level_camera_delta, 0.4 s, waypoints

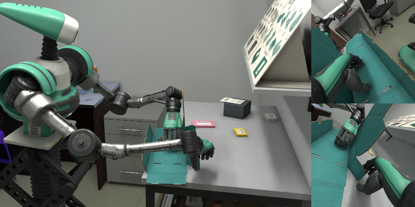R 152 594 1152, 13 94 32, 34 -34 88, 41, tips 15 19 125, 21 75 125, 4 75 125, -12 76 122, -28 77 109. L 51 619 1370, -1 100 -1, 11 1 99, 63, tips 15 -8 125, 21 -86 125, 4 -86 125, -12 -86 121, -28 -88 109. Base. Camera 636, 0 30 95, 100 1 0

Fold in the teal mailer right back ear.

R459508480498498501500t500500500i500500500m500500500r500499500l500500500 L500509502502500501498t499498500i500500500m499502501r500500500l500500500 B500500500
